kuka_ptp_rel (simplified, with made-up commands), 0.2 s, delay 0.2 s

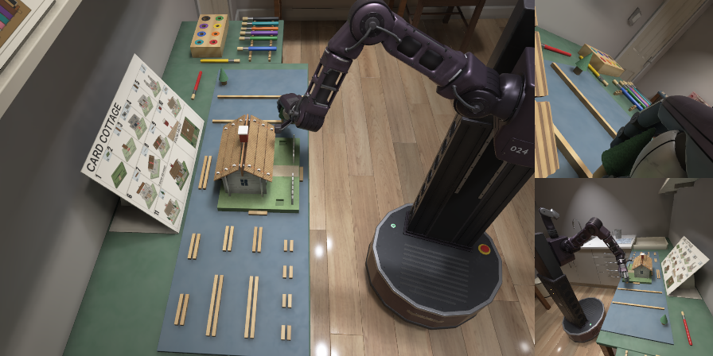R joints -2 124 -66 105 75 -71 154, 69 -639 76, -30 -25 -92, -75 -54 39, 22, tips 13 21 104, 20 55 105, 5 55 105, -8 35 48, -18 34 43. Torso joints 615. Base. Camera 873 -373 877, -56 -23 -80, -33 94 -5

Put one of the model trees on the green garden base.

PTP_REL {A1 -6.76, A2 0.47, A3 4.86, A4 -1.16, A5 2.03, A6 2.24, A7 0.66}
GRIP(6.6)
